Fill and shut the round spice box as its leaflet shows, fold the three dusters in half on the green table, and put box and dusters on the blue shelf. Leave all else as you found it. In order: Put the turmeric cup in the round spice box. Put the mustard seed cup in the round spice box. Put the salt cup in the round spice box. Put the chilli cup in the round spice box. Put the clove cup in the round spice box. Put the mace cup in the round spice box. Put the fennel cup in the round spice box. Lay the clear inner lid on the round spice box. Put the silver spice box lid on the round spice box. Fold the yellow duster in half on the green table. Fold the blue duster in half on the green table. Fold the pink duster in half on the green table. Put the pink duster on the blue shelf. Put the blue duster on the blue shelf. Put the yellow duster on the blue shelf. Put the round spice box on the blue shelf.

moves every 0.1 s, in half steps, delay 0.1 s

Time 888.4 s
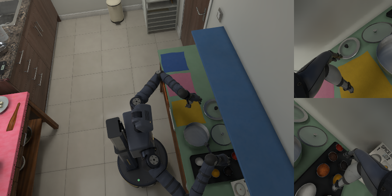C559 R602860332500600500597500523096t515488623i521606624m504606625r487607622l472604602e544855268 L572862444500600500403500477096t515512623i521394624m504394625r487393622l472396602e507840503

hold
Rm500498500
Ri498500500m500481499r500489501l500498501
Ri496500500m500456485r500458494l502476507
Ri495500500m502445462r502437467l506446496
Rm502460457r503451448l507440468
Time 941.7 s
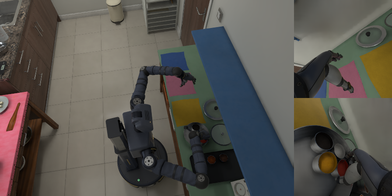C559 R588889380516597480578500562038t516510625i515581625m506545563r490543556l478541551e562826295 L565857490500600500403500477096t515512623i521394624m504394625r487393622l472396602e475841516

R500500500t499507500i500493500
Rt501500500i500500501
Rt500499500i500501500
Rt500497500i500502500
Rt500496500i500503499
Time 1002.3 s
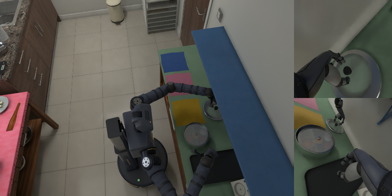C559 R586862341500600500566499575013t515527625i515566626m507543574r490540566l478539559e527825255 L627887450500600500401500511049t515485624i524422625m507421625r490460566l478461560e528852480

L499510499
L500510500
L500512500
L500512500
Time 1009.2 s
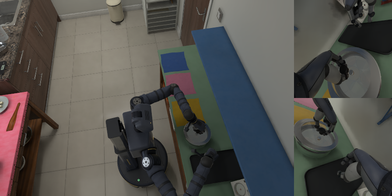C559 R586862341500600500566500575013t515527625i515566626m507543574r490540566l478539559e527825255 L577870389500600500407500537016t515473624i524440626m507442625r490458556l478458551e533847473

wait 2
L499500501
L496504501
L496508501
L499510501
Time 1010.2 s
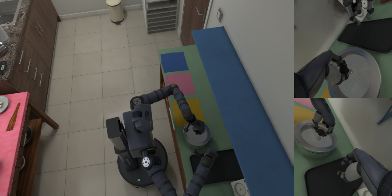C559 R586862341500600500566499575013t515527625i515566626m507543574r490540566l478539559e527825255 L576873390500600500407500537016t515473624i524440626m507442625r490458556l478458551e533849473

L500506500e498498504
L501506501
L500506500
L500506500
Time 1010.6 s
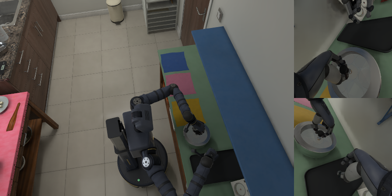C559 R586862341500600500566499575013t515527625i515566626m507543574r490540566l478539559e527825255 L576875389500600500407500537016t515473624i524440626m507442625r490458556l478458551e532849474

L497506500
L499508501i498515495r500499500
L500510500
L500510500
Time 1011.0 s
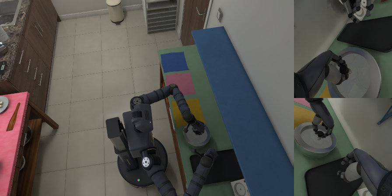C559 R586862341500600500566499575013t515527625i515566626m507543574r490540566l478539559e527825255 L576876390501600500407501537017t515474624i524441626m507443625r490457556l478458551e532850474

L499510499
L499506499
L497504500
L499504501
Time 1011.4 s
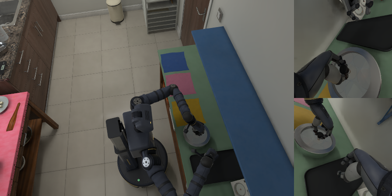C559 R586862341500600500566499575013t515527625i515566626m507543574r490540566l478539559e527825255 L576878389500600500407500537016t514473624i525441626m507442625r490457556l478458551e532851474

L499506501
L499506501t505471490
L500500500500500500500
hold
L499500501
hold
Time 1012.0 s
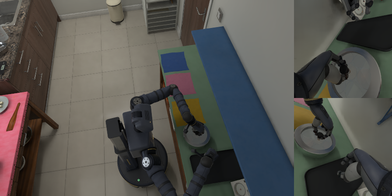C559 R586862341500600500566499575013t515527625i515566626m507543574r490540566l478539559e527825255 L576878389501600500407501537016t514473624i525441626m507442625r490457556l478458551e532851474

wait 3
L499502501500500503500t506471489i496515494
L499506501
L499508501
L499510501
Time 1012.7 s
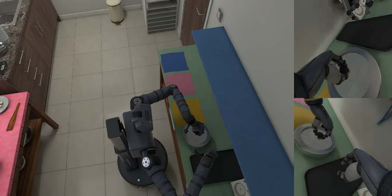C559 R585862341501600500566499575013t515527625i515566626m507543574r490540566l478539559e527825255 L576878389501600500407501537016t514473624i525441626m507442625r490457556l478458551e532851474

hold
L499512501
hold
hold
hold
Lt507472490m498513494
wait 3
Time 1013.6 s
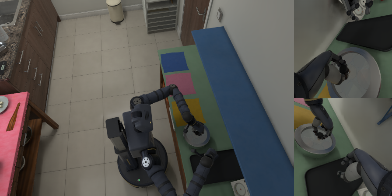C559 R585862341501600500566499575013t515527625i515566626m507543574r490540566l478539559e527825255 L576878389501600499407501537015t514473624i525441626m505443625r490457556l478458551e532851474

L499514501
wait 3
L500518503
L500522503
L499524501
L499526501t504472490
hold
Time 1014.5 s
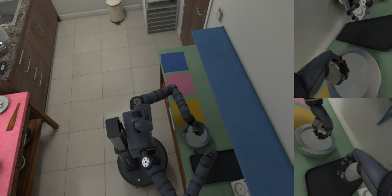C559 R585862341501600500566499575013t515527625i515566626m507543574r490540566l478539559e527825255 L576878389501600499407501537015t514472624i525440626m505443625r490457556l478458551e532852474

L499526501
hold
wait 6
L501512501501500501500
L500520503
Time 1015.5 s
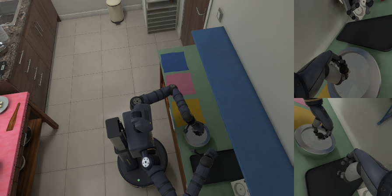C559 R585862341501600500566499575013t515527625i515566626m507543574r490540566l478539559e527825255 L576878389501600499407501537015t514472624i525440626m505443625r490457556l478458551e532852474

L499522501
L499520501503500503500
L500518503
L499516501
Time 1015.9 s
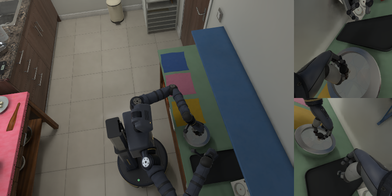C559 R585862341501600500566499575013t515527625i515566626m507543574r490540566l478539559e527825255 L576878389501600499407501537015t514472624i525440625m505443625r490457556l478458551e532852474

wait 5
L499514501
L499512501
L499510501
L499506501
L499504501
L499502501
L499500501
L499496501
L499494501
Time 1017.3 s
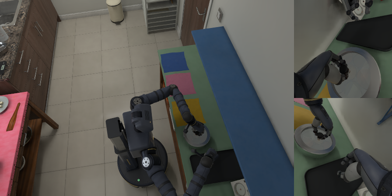C559 R586862341500600500566500575013t515527625i515566626m507543574r490540566l478539559e527825255 L576878389500600500407500537015t514472624i525440626m505443625r490457556l478458551e532852474

L499492501
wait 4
L500492500
hold
hold
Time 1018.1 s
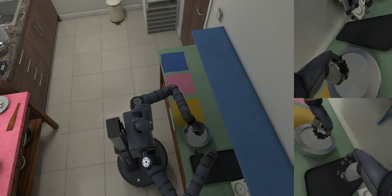C559 R586862341500600500566500575013t515527625i515566626m507543574r490540566l478539559e527825255 L576878389500600500407500537015t514472624i525440626m505443625r490457556l478458551e532851474

hold
L500498500t502486496i498508497m500506497
L499500501t500501500i500501500m500501500
L499500501t500501500i500498500m500498500
Lt500502500i500497500m500497500
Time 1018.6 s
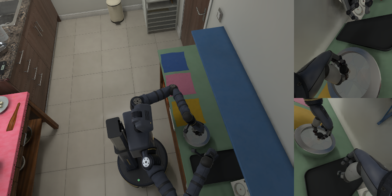C559 R586862341500600500566499575013t515527625i515566626m507543574r490540566l478539559e527825255 L576878389500600500407500537019t514475624i525439626m505442625r490457556l478458551e532852474

Lt500503500i500496500m500496500
Lt501507500i500490500m500489500r500501502l500501501
Lt501510500i499485499m501484500r500502504l501503503
Lt501505500i499490500m501488500r500501503l500501504
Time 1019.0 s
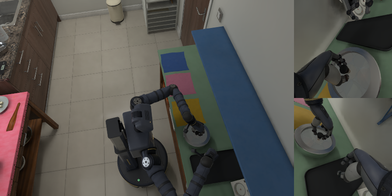C559 R586862341500600500566499575013t515527625i515566626m507543574r490540566l478539559e527825255 L576878390500600500407500537036t514481624i525428626m505431625r490458558l478460552e532851474

Lr500501506l500501503
Rt500499500i500502500m499500501 Lt500499500m501498500l500501505
Rt500491501i500512502m499500509 Lr500501505
Rt500477501i501524501m498513533 Lr500500502l501500504
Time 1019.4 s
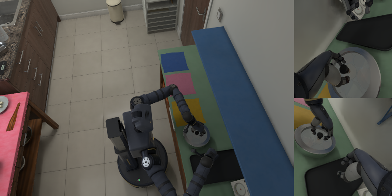C559 R586862341500600500566499575017t515525625i515570627m506543577r490540566l478539559e527825255 L576878390500600500407500537043t515483624i524424626m506424625r490460564l478461558e532851474

Rt500471500i504531499m498542547 Lr500500502
Rt500471497i507525497m500555538
Ri506515497m502546516
Ri504506499m502525502
